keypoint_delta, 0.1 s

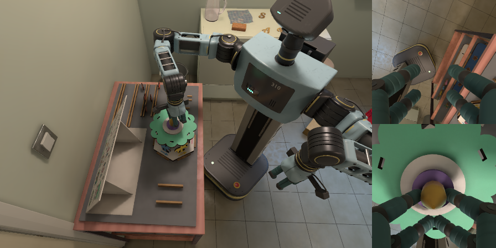R -43 748 497, 0 100 0, -40 0 92, 23, tips 18 -20 130, 19 19 131, -19 6 127, -19 -6 127. L 302 629 202, 0 100 0, -94 0 -33, 33, tips 19 25 131, 19 -25 131, -19 -25 131, -19 25 131. Base. Camera 936, 0 84 54, 100 0 0

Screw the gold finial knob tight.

R500500488479501512524501487t501511497i500485494m500498499r500501499 L500500500495501498504501501t500500500i500500500m500500500r500499500 B500500500
